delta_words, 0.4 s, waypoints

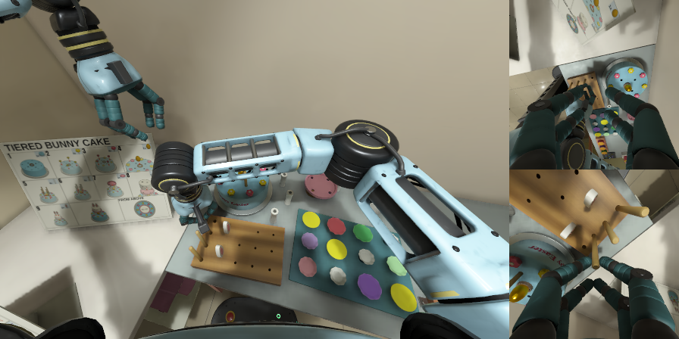R -150 429 222, -9 98 15, -86 0 -51, 9, tips 19 -10 131, 19 14 131, -19 6 132, -19 -8 131. L -235 217 309, 16 98 -8, 45 0 90, 29, tips 19 23 131, 19 -22 131, -19 -22 131, -19 23 131. Base. Camera 579, 0 75 66, 100 0 0

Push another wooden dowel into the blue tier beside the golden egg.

R right 9 up 65 away 28 tipaway 0 close 9t500528484i500460474m500463470r500536472 L right 0 open 1t500500500i500500501m500500501r500500500 B500500500
